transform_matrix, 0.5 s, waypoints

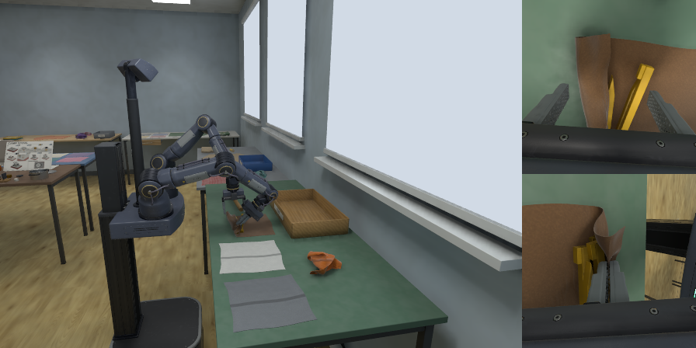R 459 -124 41, -72 -1 -70, -70 0 72, 2. L 448 17 57, 4 0 -100, 100 1 4, 98. Base. Camera 312 -1622 688, 17 95 -25, 99 -17 0
right matrix: 0.008 -0.697 -0.717 0.459 -1.000 -0.001 -0.010 -0.124 0.006 0.717 -0.697 0.041; gripper: 0.002
left matrix: -0.010 0.999 0.041 0.448 1.000 0.010 0.003 0.017 0.003 0.042 -0.999 0.057; gripper: 0.098
base: 0.000 0.000 0.000

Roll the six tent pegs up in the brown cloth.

right matrix: 0.007 -0.706 -0.708 0.459 -1.000 -0.006 -0.004 -0.125 -0.001 0.708 -0.706 0.040; gripper: 0.004
left matrix: -0.010 0.999 0.040 0.444 1.000 0.010 0.004 0.017 0.004 0.040 -0.999 0.052
